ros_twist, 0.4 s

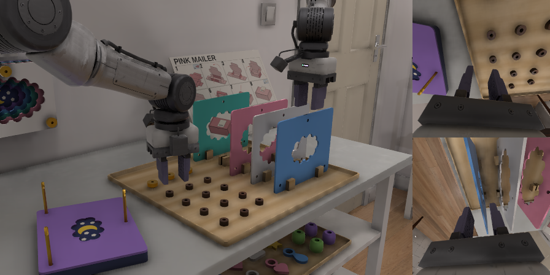R -166 -214 202, 0 0 -100, 98 -21 0, 34. L -1 79 80, 0 0 -100, -53 -85 0, 32. Base. Camera -508 675 400, 55 -78 -29, -81 -58 0

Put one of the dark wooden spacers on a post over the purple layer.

right_twist: {linear: {x: 0.000, y: 0.000, z: 0.000}, angular: {x: 0.00, y: 0.00, z: 0.00}}
right_gripper: {position: 0.034}
left_twist: {linear: {x: -0.022, y: -0.059, z: -0.058}, angular: {x: 0.00, y: 0.00, z: 0.00}}
left_gripper: {position: 0.032}
cmd_vel: {linear: {x: 0.000, y: 0.000}, angular: {z: 0.000}}
